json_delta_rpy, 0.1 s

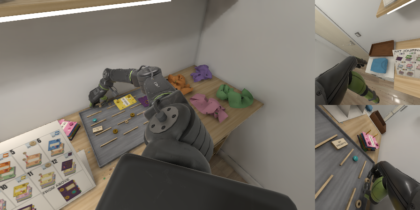R 524 -555 32, 14 -16 -98, 70 71 -1, 4, tips 18 33 106, 18 61 108, 7 43 67, -10 42 60, -22 41 54. L 497 221 524, 0 0 -100, -100 0 0, 96, tips 15 12 123, 21 -106 124, 4 -106 125, -13 -107 122, -28 -104 102. Base. Head -75 45. Camera 44 -81 621, 18 -69 -70, -97 -26 0

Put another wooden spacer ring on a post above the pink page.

{"right": {"position": {"x": 5.2, "y": 17.3, "z": 10.3}, "rotation": {"roll": 0.5, "pitch": 0.2, "yaw": 0.0}, "grip": 0.02}}
